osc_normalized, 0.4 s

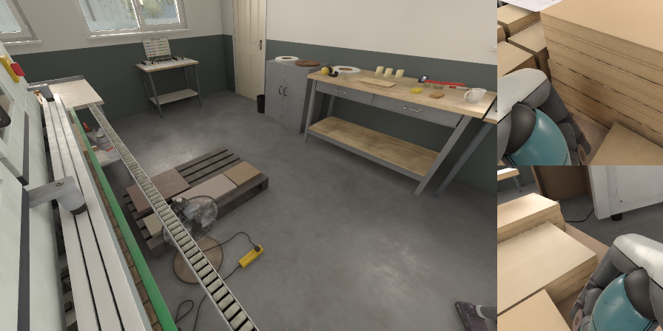R 685 -93 357, 61 28 -74, 39 -92 -2, 0, tips 30 55 100, 26 61 154, 9 54 93. L 849 371 361, 14 -47 -87, -84 -52 15, 0, tips 30 -54 100, 26 -60 154, 9 -55 93. Base. Camera 587 -1326 1518, -79 -12 -61, -14 99 -2

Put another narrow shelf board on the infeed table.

[0.025, 0.127, -0.009, 0.000, 0.000, 0.000, 1.00, 0.000, 0.000, 0.000, 0.000, 0.000, 0.000, 0.000, 0.000, 0.000, -0.054, -0.121, -0.009, 0.000, 0.000, 0.000, 1.00, 0.000, 0.000, 0.000, 0.000, 0.000, 0.000, 0.000, 0.000, 0.000, 0.000, 0.000, 0.000]
